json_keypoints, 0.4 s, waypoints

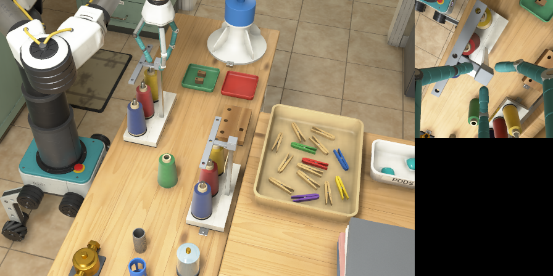R 455 -118 246, -3 0 -100, 100 -4 -3, 38, tips 0 -25 199, 22 13 199, -22 13 199. Base. Camera 779 -1217 1214, -10 65 -75, 98 19 3
{"arm": {"points": [458.6, -117.4, 366.3, 426.1, -116.3, 247.2, 484.1, -118.8, 245.6], "thumb": [0.0, -25.2, 199.3], "index": [22.3, 12.7, 199.1], "middle": [-22.0, 12.7, 199.2]}, "base": [0.0, 0.0, 0.000]}

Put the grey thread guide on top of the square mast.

{"arm": {"points": [458.8, -117.5, 435.1, 426.5, -116.3, 316.0, 484.2, -118.9, 314.3], "thumb": [0.0, -25.3, 199.3], "index": [22.7, 13.0, 199.2], "middle": [-22.1, 12.9, 199.5]}, "base": [0.1, 0.0, 0.000]}
